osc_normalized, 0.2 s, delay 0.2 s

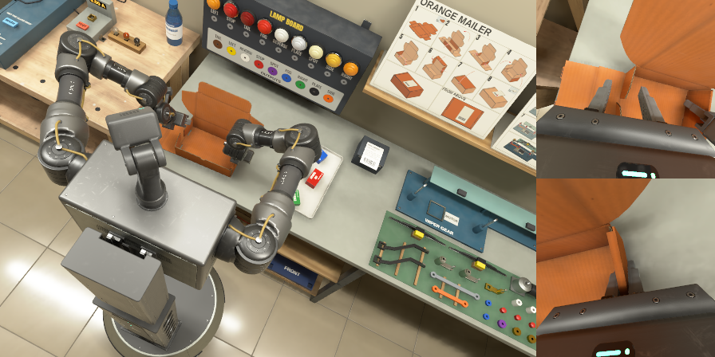R 544 -58 20, 44 2 -90, 4 -100 0, 9. L 529 193 102, 56 -13 -82, 3 -98 17, 47. Base. Camera -244 -242 1369, 48 3 -88, 38 -91 18

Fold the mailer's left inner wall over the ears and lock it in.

[0.010, -0.193, -0.002, -0.003, -0.002, -0.003, 0.87, 0.003, 0.010, 0.013, -0.047, 0.009, -0.014, 0.14, 0.000, 0.000, 0.000]
